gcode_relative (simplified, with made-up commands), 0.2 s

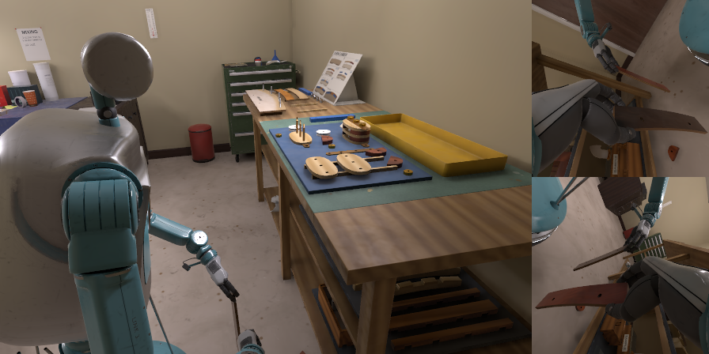R 393 -129 420, 41 19 -89, 2 98 22, 39, tips 16 21 124, 20 79 125, 4 70 125. L 395 130 421, 42 -18 -89, -7 97 -23, 37, tips 15 -19 124, 23 -78 125, 4 -65 123. Base. Camera 207 -735 1266, 33 85 -41, 92 -39 -5

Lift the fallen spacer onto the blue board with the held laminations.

T1 G91 G1 X0.2 Y0.0 Z-18.0 A0.0 B0.0 C0.0 S24.0
T2 G91 G1 X0.3 Y0.0 Z-18.5 A0.0 B0.0 C0.0 S22.4
T2 M100 (index) -1.0 0.1 0.1
